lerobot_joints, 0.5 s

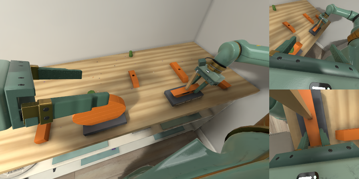R joints 91 102 -94 110 -94 82 -104, 354 -464 46, 6 37 -93, 99 -15 1, 33. L joints 88 36 -47 143 107 -76 -118, 342 -11 311, 14 -86 -50, -93 -28 22, 110. Torso joints 232. Base. Camera 181 -34 460, 56 -28 -78, -45 -89 0
{"right_j1.pos": 91.2, "right_j2.pos": 102.1, "right_j3.pos": -93.8, "right_j4.pos": 110.2, "right_j5.pos": -94.4, "right_j6.pos": 82.3, "right_j7.pos": -103.7, "right_grip.pos": 30, "left_j1.pos": 88.3, "left_j2.pos": 36.2, "left_j3.pos": -47.2, "left_j4.pos": 142.5, "left_j5.pos": 106.7, "left_j6.pos": -76.3, "left_j7.pos": -118.3, "left_grip.pos": 100, "t1.pos": 231.9, "forward.pos": 0.0, "left.pos": 0.0, "turn_left.pos": 0.0}

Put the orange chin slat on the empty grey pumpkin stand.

{"right_j1.pos": 91.2, "right_j2.pos": 102.0, "right_j3.pos": -93.9, "right_j4.pos": 110.2, "right_j5.pos": -94.4, "right_j6.pos": 82.3, "right_j7.pos": -103.7, "right_grip.pos": 58, "left_j1.pos": 88.3, "left_j2.pos": 36.2, "left_j3.pos": -47.2, "left_j4.pos": 142.5, "left_j5.pos": 106.7, "left_j6.pos": -76.4, "left_j7.pos": -118.2, "left_grip.pos": 100, "t1.pos": 231.9, "forward.pos": 0.0, "left.pos": 0.0, "turn_left.pos": 0.0}
